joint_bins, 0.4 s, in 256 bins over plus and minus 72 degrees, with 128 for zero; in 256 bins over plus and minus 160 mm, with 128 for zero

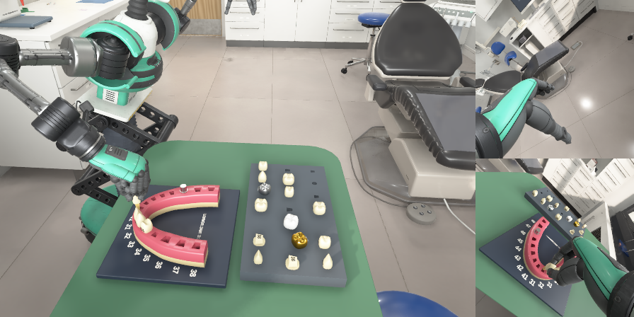R joints 85 131 -79 97 135 -57 -55, 297 -629 106, 0 1 -100, 98 19 0, 1, tips 15 35 124, 17 57 125, 6 45 63, -10 43 56, -22 42 51. L joints 8 75 59 118 87 -105 16, 408 435 279, 0 0 -100, -100 0 0, 96, tips 15 12 123, 21 -106 124, 4 -106 125, -13 -107 122, -28 -104 102. Torso joints 115. Base. Camera 584 -1186 584, -10 83 -55, 99 11 -1

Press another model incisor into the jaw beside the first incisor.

127 129 126 130 127 134 133 0 128 128 128 128 128 128 128 128 128 128 128 128 128 128 128 128 128 128 128 128 128 128 255 128 128 128 128 128 128 128 128 128 128 128 128 128 128 128 128 128 128 128
